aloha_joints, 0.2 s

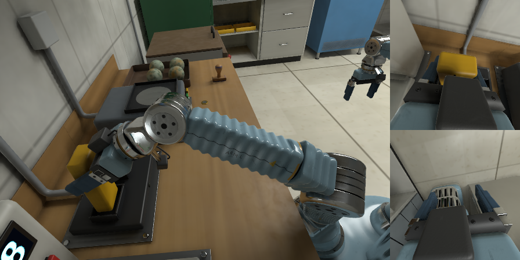R joints -22 24 -14 75 -14 85 11, 537 -202 764, 0 0 -100, 0 -100 0, 94. L joints 21 -25 -39 67 -44 54 17, -4 764 1024, 0 87 -50, 100 0 -1, 65. Torso joints 237. Camera -297 520 1340, 78 3 -63, -4 -99 -10
[0.367, -0.441, -0.680, 1.170, -0.770, 0.937, 0.302, 0.69, -0.387, 0.414, -0.245, 1.307, -0.248, 1.492, 0.186, 1.00, 0.237]

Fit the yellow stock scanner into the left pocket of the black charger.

[0.380, -0.451, -0.674, 1.201, -0.777, 0.920, 0.314, 0.58, -0.387, 0.414, -0.245, 1.307, -0.248, 1.491, 0.186, 1.00, 0.238]
